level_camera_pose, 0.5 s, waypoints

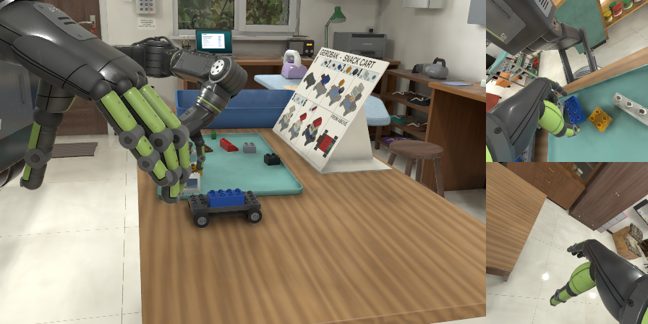R -110 134 365, 1 100 0, 100 -1 -4, 96, tips 15 -12 123, 21 106 124, 4 106 125, -13 107 122, -28 104 102. L -128 337 992, 0 100 0, 90 0 43, 46, tips 15 -5 124, 15 -89 125, 6 -44 74, -10 -40 66, -22 -39 59. Base. Camera 1180, 1 31 95, 100 -2 0
R472534341501600500600499496096t500500500i500500500m500500500r500500500l500500500 L468584498500600500590500543046t500500500i500500500m500500500r500500500l500500500 B500500500

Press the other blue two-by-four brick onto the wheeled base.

R472533341 L468588498500600500590500543046l500500499
